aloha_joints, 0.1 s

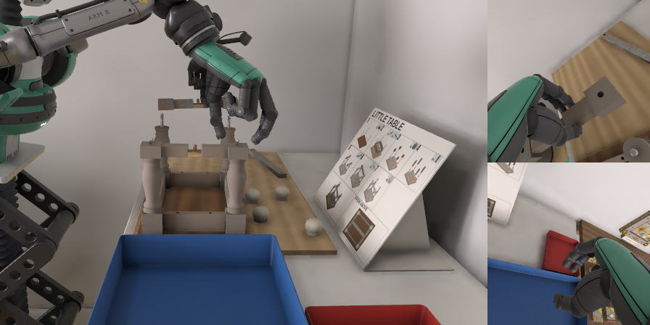R joints 99 79 -71 99 71 -81 38, 535 -440 306, 1 1 -100, 94 -34 1, 42, tips 16 19 124, 24 75 126, 7 75 126, -10 40 66, -21 39 60. L joints 132 24 -119 90 102 -108 145, 506 165 263, 0 -1 -100, 3 -100 1, 23, tips 16 -29 126, 21 -67 127, 3 -66 127, -10 -40 66, -22 -39 60. Torso joints 233. Base. Camera 464 -1143 459, 11 96 -27, 99 -10 4
[2.303, 0.411, -2.082, 1.574, 1.776, -1.888, 2.538, 0.24, 0.016, -0.029, 0.126, 0.021, -0.067, 0.127, 0.003, -0.066, 0.127, -0.010, -0.040, 0.066, -0.022, -0.039, 0.060, 1.736, 1.376, -1.231, 1.728, 1.232, -1.415, 0.667, 0.44, 0.016, 0.019, 0.124, 0.024, 0.075, 0.126, 0.007, 0.075, 0.126, -0.010, 0.040, 0.066, -0.021, 0.039, 0.060, 0.233, 0.000, 0.000, 0.000]

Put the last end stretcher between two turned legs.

[2.396, 0.265, -2.119, 1.488, 1.911, -1.882, 2.507, 0.08, 0.016, -0.046, 0.121, 0.021, -0.056, 0.125, 0.004, -0.059, 0.124, -0.010, -0.040, 0.067, -0.021, -0.039, 0.060, 1.736, 1.376, -1.231, 1.729, 1.233, -1.414, 0.668, 0.44, 0.016, 0.019, 0.124, 0.024, 0.075, 0.126, 0.007, 0.075, 0.126, -0.010, 0.040, 0.066, -0.021, 0.039, 0.059, 0.234, 0.000, 0.000, 0.000]
